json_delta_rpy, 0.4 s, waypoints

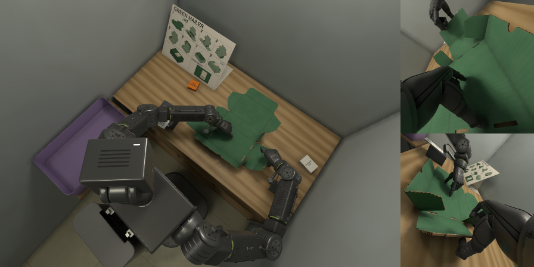R 535 -204 108, 8 19 -98, 38 90 21, 30, tips 12 10 91, 13 68 91, 5 37 62, -9 34 56, -18 33 50. L 511 33 31, 1 -1 -100, -41 91 -1, 61, tips 12 12 102, 13 -87 105, 5 -37 63, -8 -34 56, -18 -32 50. Base. Camera 131 -141 1223, 23 22 -95, 70 -72 1

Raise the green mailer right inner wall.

{"right": {"position": {"x": -7.1, "y": 67.8, "z": 37.5}, "rotation": {"roll": 1.7, "pitch": -0.7, "yaw": -0.2}, "thumb": {"thumb_x": 0.3, "thumb_y": 0.3, "thumb_z": -0.2}, "index": {"index_x": 0.0, "index_y": 0.1, "index_z": 0.0}, "middle": {"middle_x": 0.0, "middle_y": -0.1, "middle_z": 0.0}, "ring": {"ring_x": 0.0, "ring_y": 0.0, "ring_z": 0.7}, "little": {"little_x": 0.4, "little_y": 0.2, "little_z": 0.2}}, "left": {"position": {"x": -3.2, "y": 0.3, "z": -15.3}, "rotation": {"roll": 0.4, "pitch": 0.6, "yaw": -0.5}, "grip": 0.57, "thumb": {"thumb_x": -2.6, "thumb_y": -6.7, "thumb_z": 0.9}, "index": {"index_x": 3.6, "index_y": 12.0, "index_z": 3.0}, "middle": {"middle_x": 0.0, "middle_y": -0.4, "middle_z": 0.2}, "ring": {"ring_x": -0.1, "ring_y": -0.3, "ring_z": 0.1}, "little": {"little_x": 0.1, "little_y": 0.0, "little_z": -0.1}}, "base": {"forward": 0.6, "left": 0.2, "turn_left": 0.0}}
